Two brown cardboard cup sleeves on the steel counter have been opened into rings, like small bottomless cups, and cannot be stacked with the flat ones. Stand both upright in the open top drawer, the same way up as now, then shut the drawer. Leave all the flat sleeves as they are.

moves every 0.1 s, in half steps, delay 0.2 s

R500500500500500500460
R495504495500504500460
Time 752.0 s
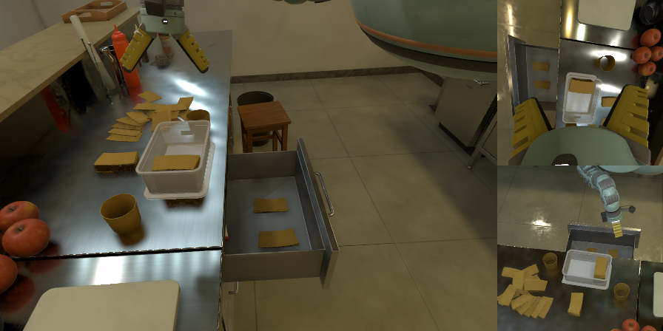C539 R461545372490597479406484470087e499507402

R487510486499508498460e489498495
R479516478495516495500
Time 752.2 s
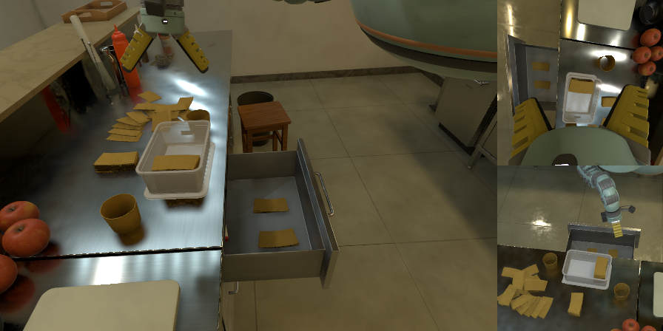C539 R460545372490597479406484471087e499507402

R471518476493524494460
R470518472491530496460
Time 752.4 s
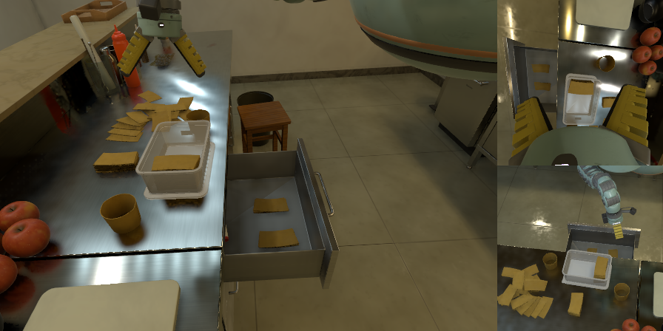C539 R458547370491597479404485476079e497507401

R469514474489534495460
R471512476489536495466
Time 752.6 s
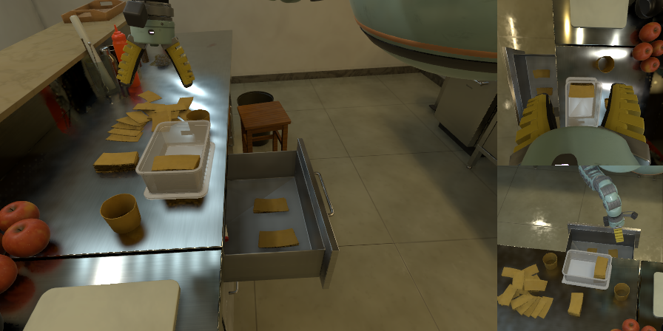C539 R455549367490597477402487486064e494508399

R470510480486536497500
R476508482486536497500
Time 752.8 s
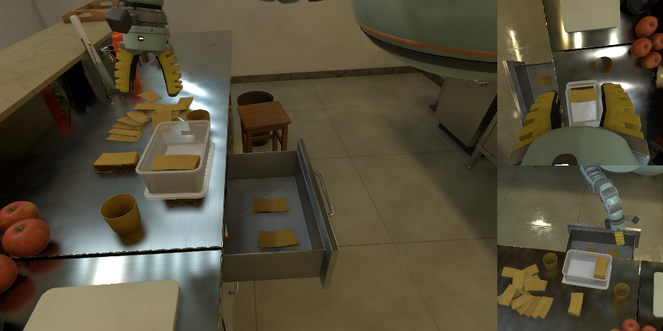C539 R452550364489596474401488499048e492508398

R475506486486536499500
R475504484485534501500
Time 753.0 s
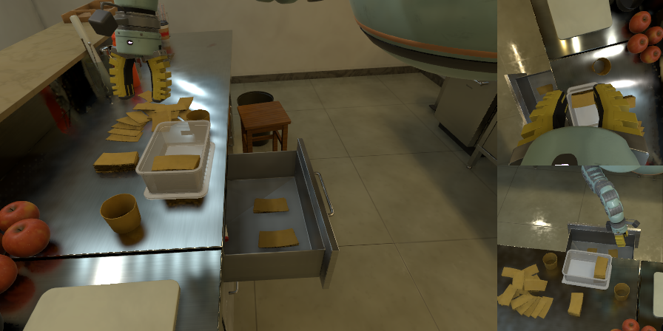C539 R449551363487595471401490512033e491509397

R476504488483534502500
R479504487483534502500
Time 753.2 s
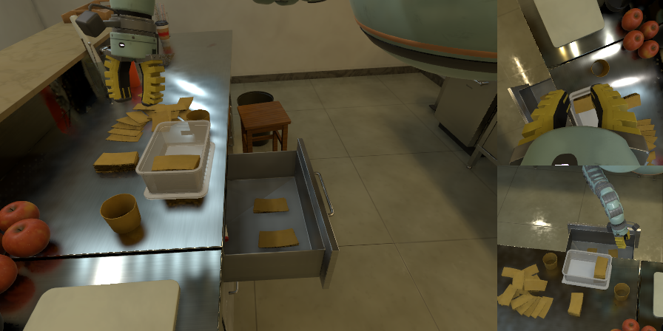C539 R447551361483593468404491525032e491510397

R479504487483534502500
R476502488485534504500
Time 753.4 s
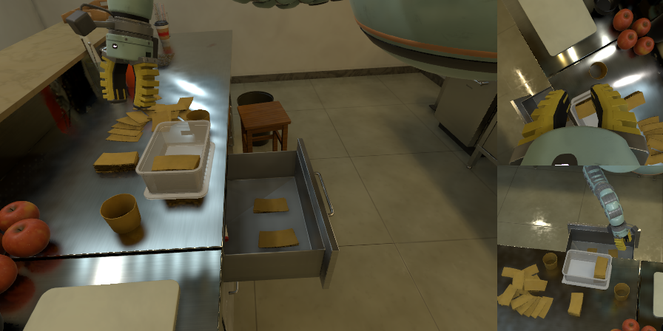C539 R445552360479591465407493537032e491512396

R478500490484534506500
R478498490484534508500
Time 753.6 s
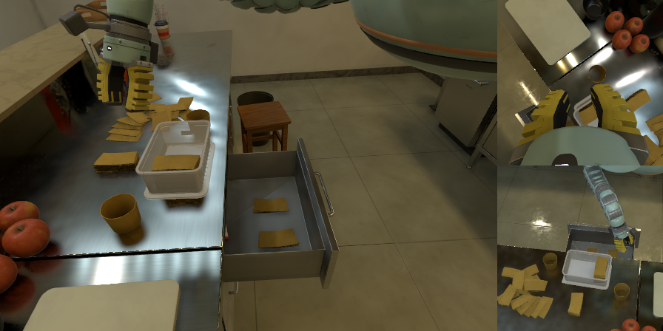C539 R442552358474589463413494548032e492515396

R478500488484532508500
R476496488483532510500
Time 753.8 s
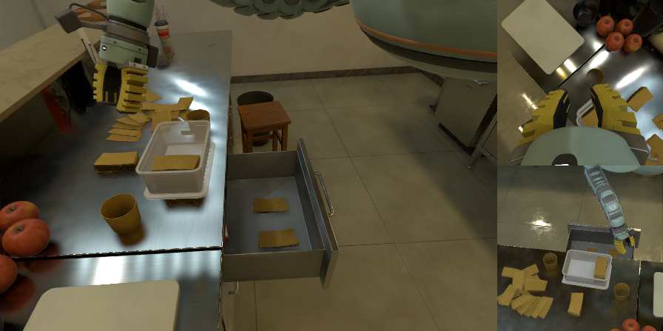C539 R440552358468587462418495556032e492516395

R475496492485532511500
R476498490485530511500
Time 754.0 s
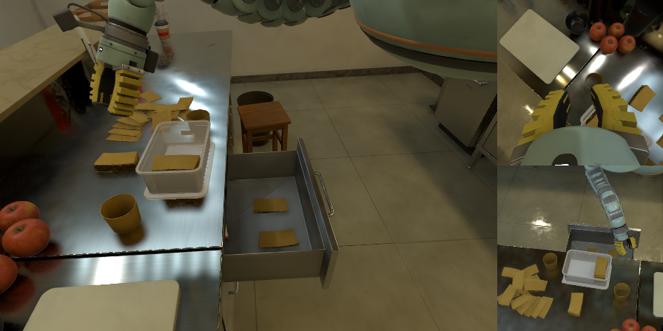C539 R437551356459582460427496568032e494520393

R475494492487528511500
R479492493489524512500
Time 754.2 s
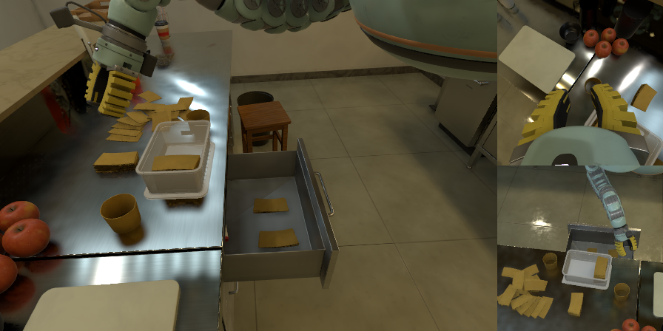C539 R435551355452579461435498576032e496523391

R481494493491518510500
R485496494492512506500
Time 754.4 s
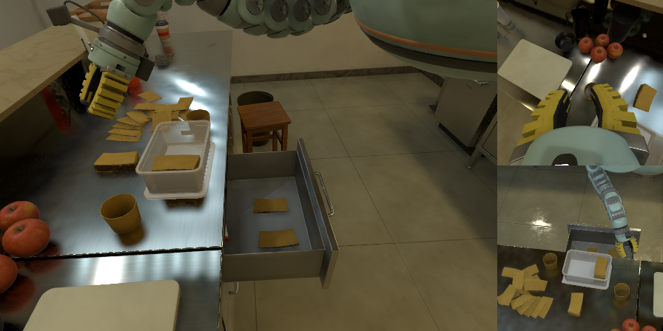C539 R432550354446575462442499581032e497524389

R488496499495510505500
R492498498
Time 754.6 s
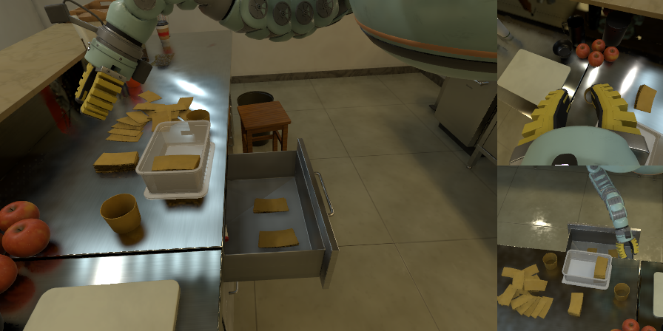C539 R431550354442573463446500584032e497525388

hold
hold
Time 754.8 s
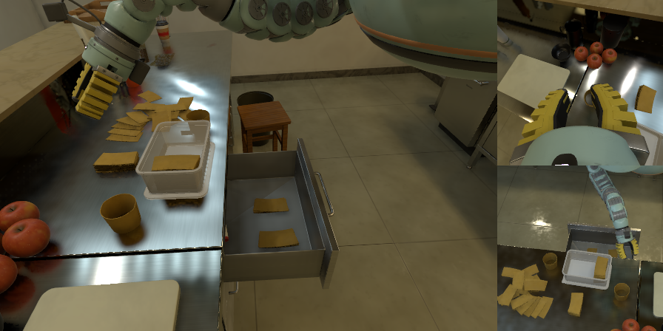C539 R430550353441572463448500585032e497525387

hold
hold
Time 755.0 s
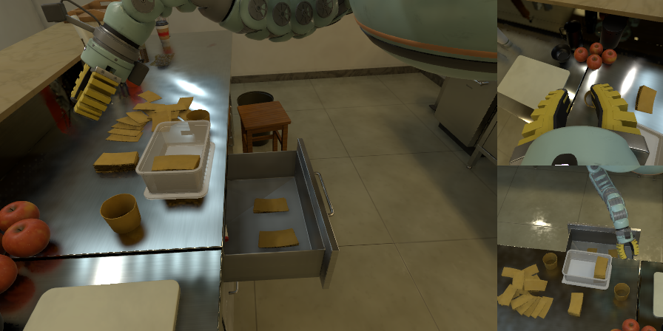C539 R430550353440572464448500585032e497525387

R500502502
R500510502e500514498
R500522500e500526498
R500534498e500536498
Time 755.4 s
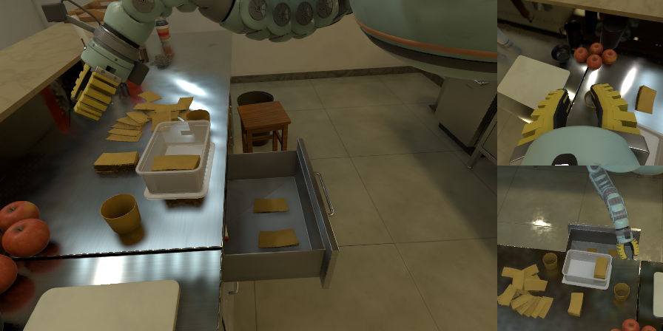C539 R430550354440571464448500585032e497526387

R500544498e502540500
R500552500e502546500
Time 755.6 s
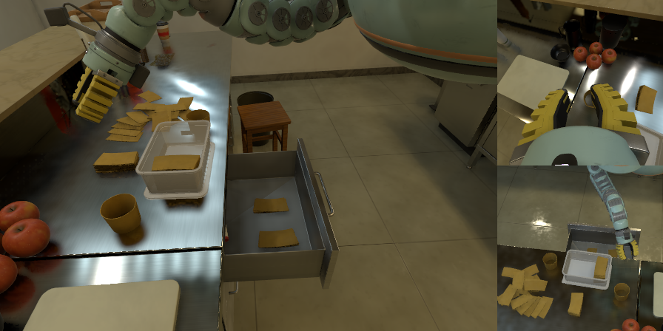C539 R430553354440571464448500585032e497530387

R500550500e502546500
R500544500e502544500
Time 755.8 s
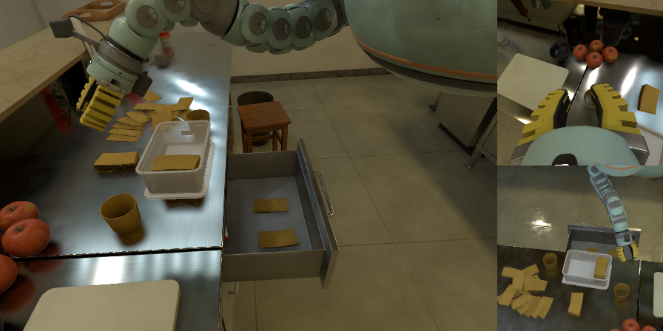C539 R430558353440572464448500585032e497535387

R500540500e500544498
R500540500e500542500
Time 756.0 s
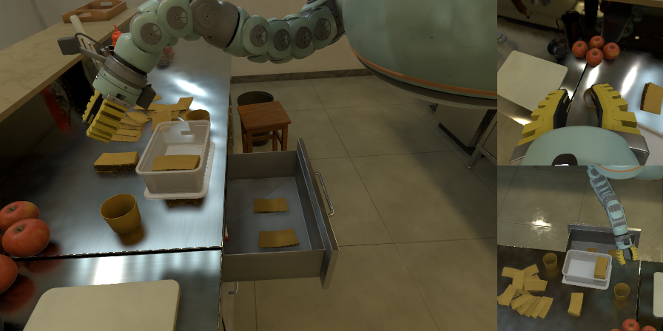C539 R430563353440572463448500585032e497539387

R500540500e500542500
R500544502e500544500
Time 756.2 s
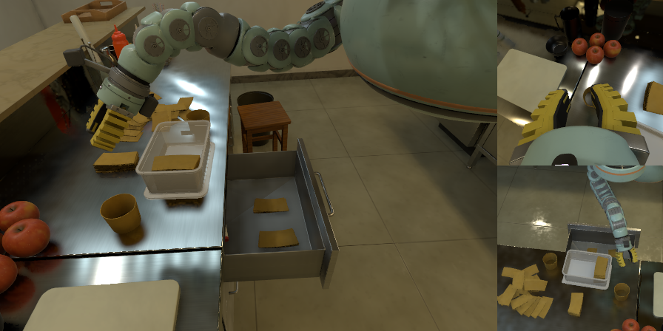C539 R430567354440572463448500585032e497544387

R500540500e500540500
R500536498e500536500
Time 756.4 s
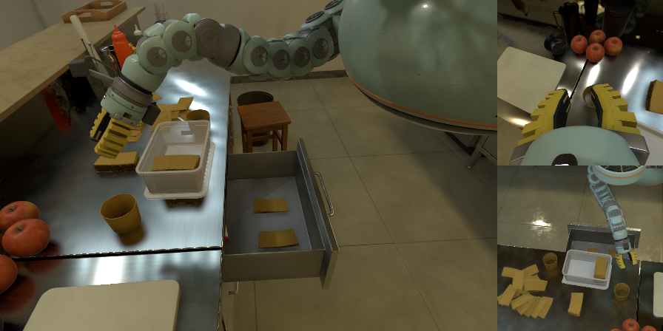C539 R430572354440572464448500585032e497548387

R500540500e500540500
R500540500e500542500
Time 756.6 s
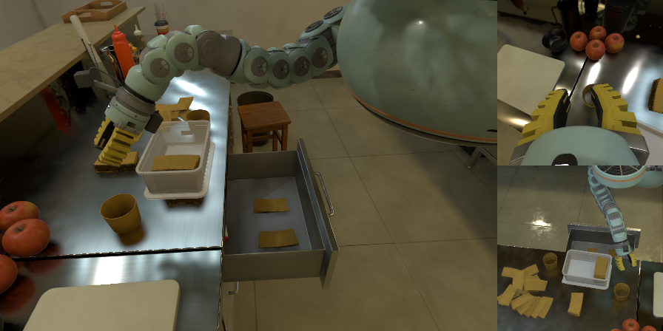C539 R430576353440572463448500585032e497552387

R500546500e500544500
R500538500e500538500
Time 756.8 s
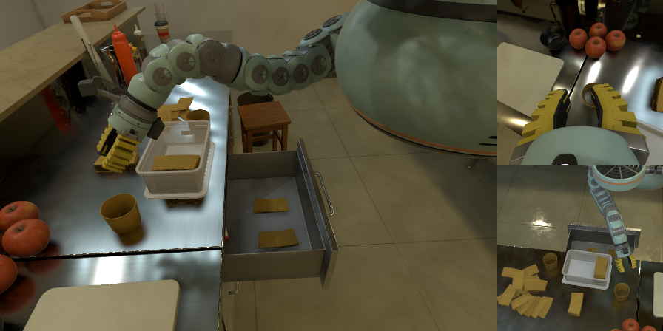C539 R430580353440572464448500585032e497556387

R500536500e500536500
R500534500e500536500
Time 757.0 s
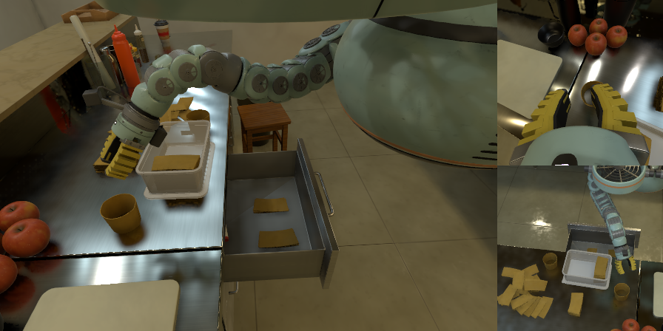C539 R430584354440572464448500585032e497561387

R500538500e500538500
R500540500e500538500
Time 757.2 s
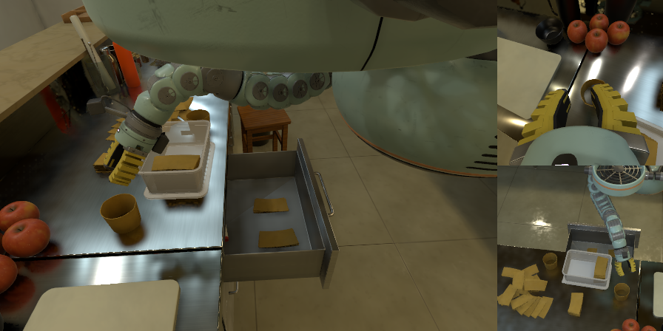C539 R430588354440571464448500585032e497564387

R500536500e500536500
R500536498e500536500
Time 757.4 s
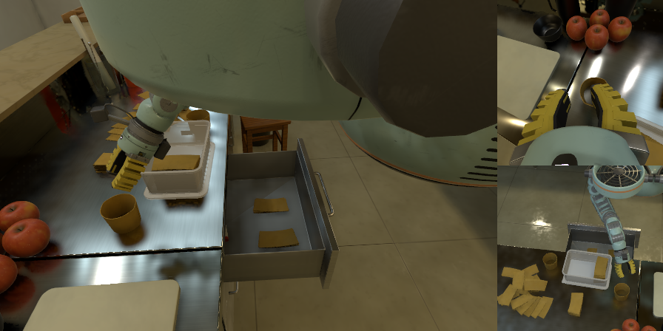C539 R430592354440572464448500585032e497568387

R500536500e500538500
R500530500e498534500
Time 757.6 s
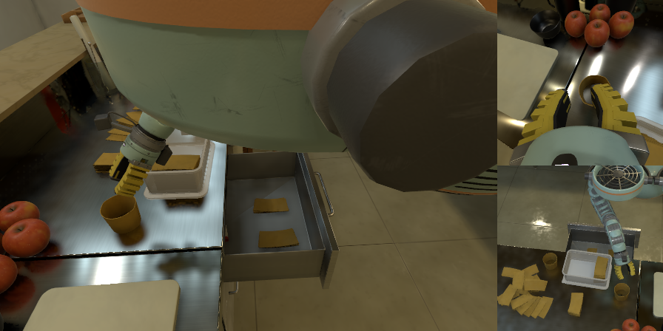C539 R430596353440572463448500585032e497572387

R500520500e498526500
hold
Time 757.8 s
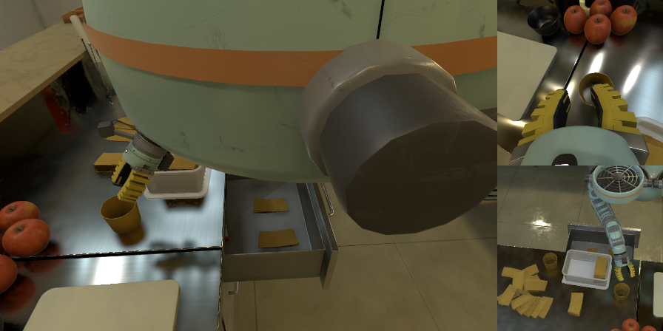C539 R430599353440572464448500585032e497576387

hold
hold
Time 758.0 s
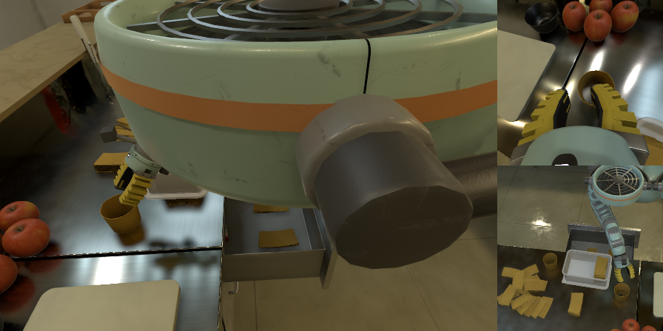C539 R430601353440571464448500585032e497577387

hold
hold
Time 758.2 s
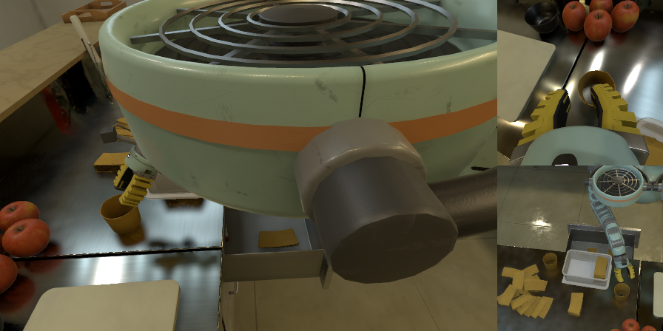C539 R430601353440571463448500585032e497577387

hold
hold
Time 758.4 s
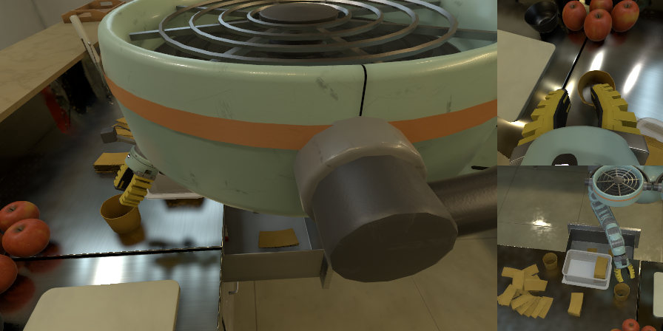C539 R430601353440572464448500585032e497577387

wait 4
R494516492
R488534483500500498500
R483552477503498497500
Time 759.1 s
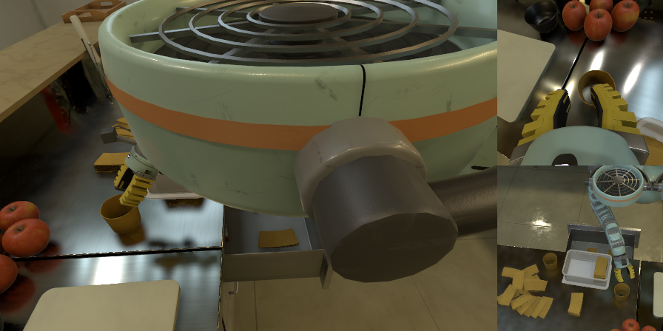C539 R430601353440571464448500585032e497577387

R482560479503498495500e479496495
R487554486e483504492
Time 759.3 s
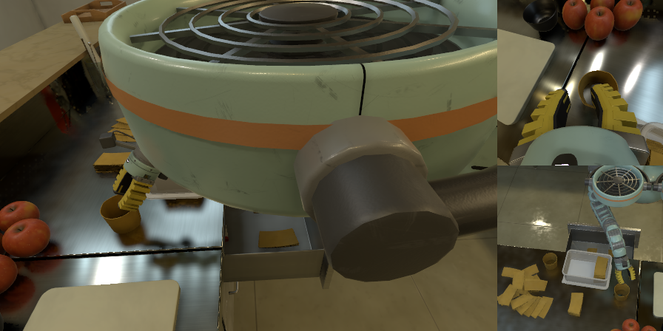C539 R428606351441572464447500585032e495576387

R492546490e489508493
R493534494e493508494
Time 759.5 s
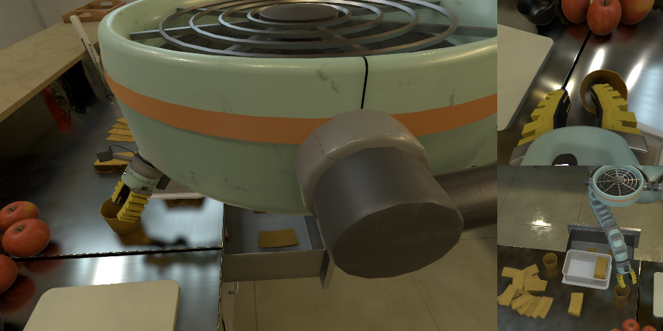C539 R426612349443574464447500585032e493576386

R497526497e495508495
R499514498500500500500e499506496
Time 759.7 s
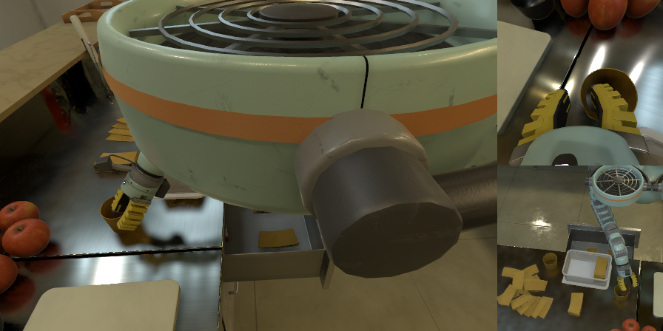C539 R426616348443574464447500585032e492577386

hold
hold
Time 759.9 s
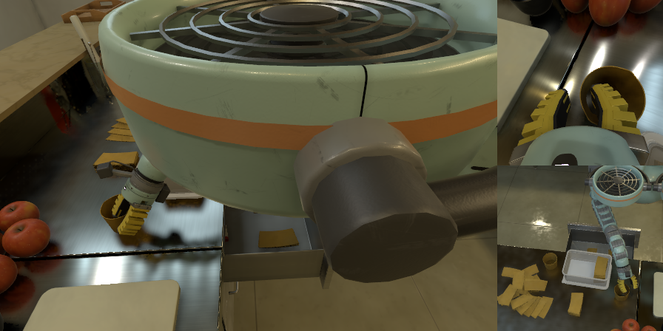C539 R425618348443574464447500585032e492577385

R500500500500500500467
hold
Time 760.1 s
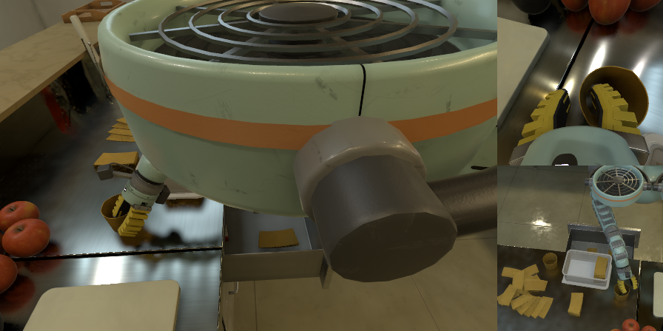C539 R425619348443574464447500585032e492578385

hold
hold
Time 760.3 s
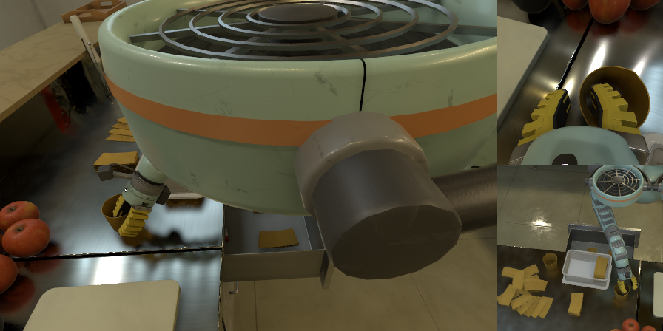C539 R425619348443574464447500585032e492577385

hold
hold
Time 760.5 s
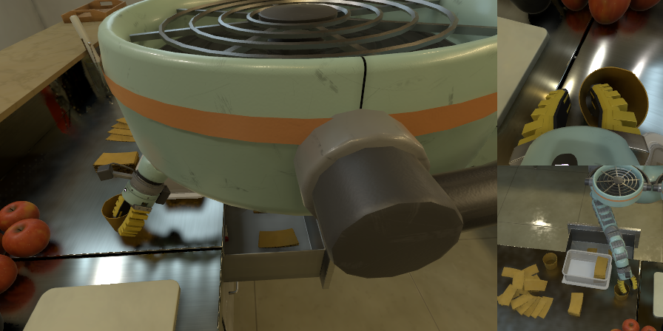C539 R425619348443574464447500585025e492578385

hold
hold
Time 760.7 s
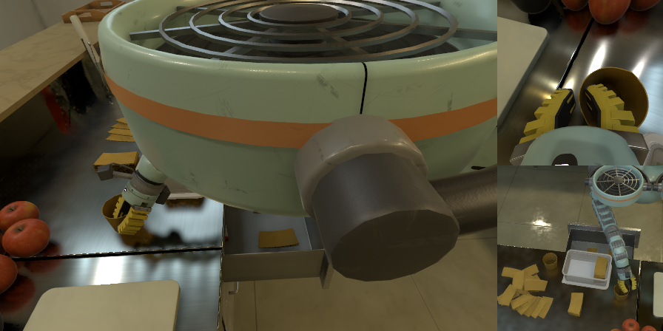C539 R425619348443574464447500585009e492578385

R500502500
hold
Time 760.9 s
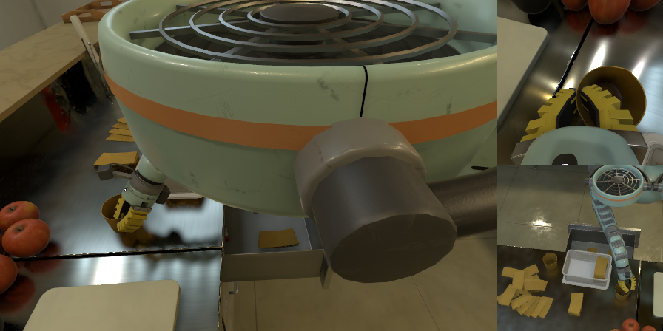C539 R425618348443574464447500585001e492577385

R500500500
R500490500
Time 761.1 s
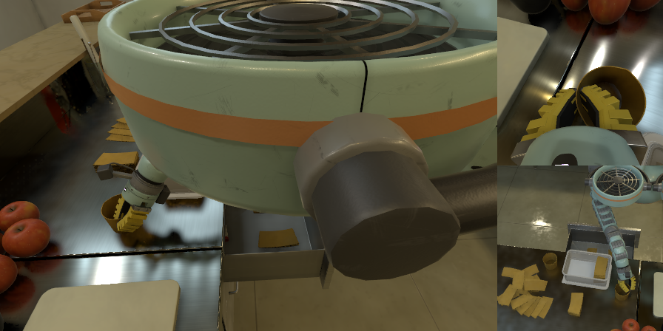C539 R425618348443574464447500585001e492577385

R502478500
R500470500
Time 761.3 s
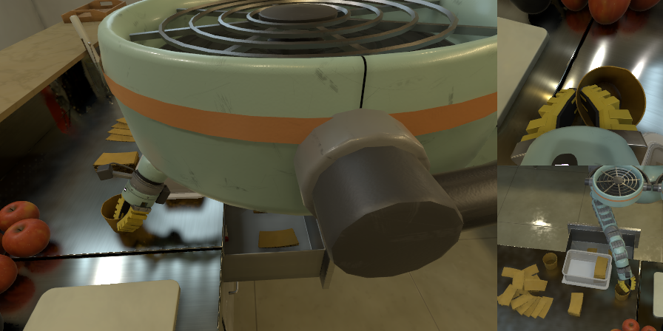C539 R425618348443574464447500585001e492577385

R498470500
R498478500
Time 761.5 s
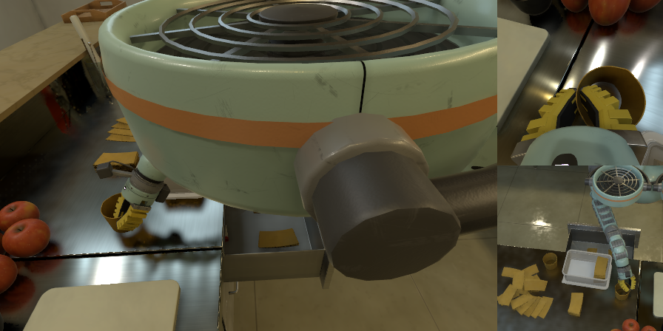C539 R426616348443574464447500585001e492577385

R500486500
hold
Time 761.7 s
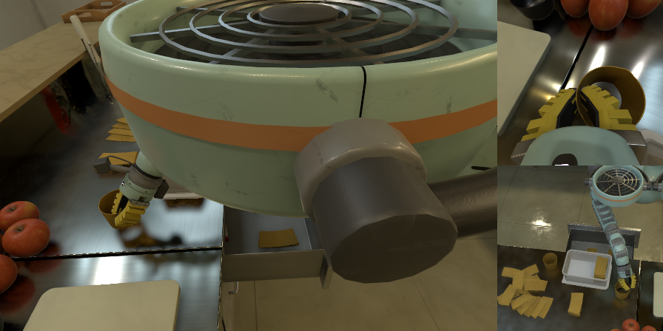C539 R425613348443574464447500585001e492575385

R500498500
hold
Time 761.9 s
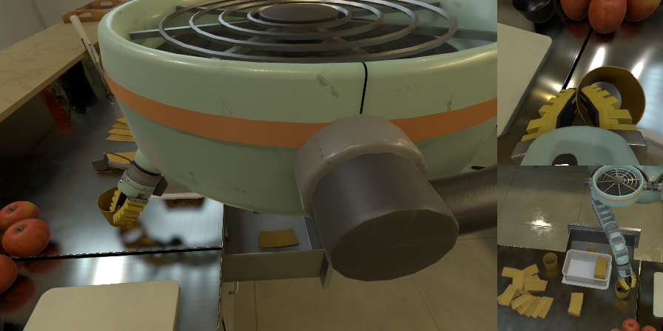C539 R425612348443574464447500585001e492575385

hold
R500498500
R500492500e500492500
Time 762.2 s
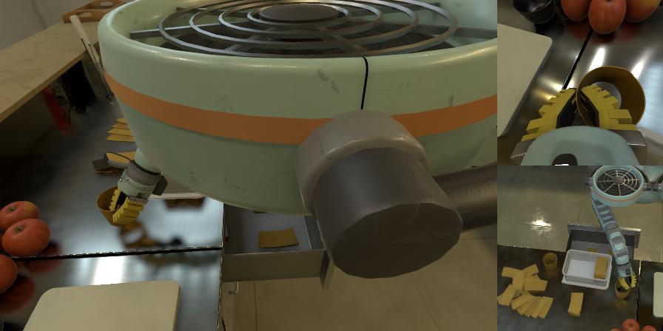C539 R425612348443574464447500585000e492575385

R500480500e500478500
R500464500e500464500
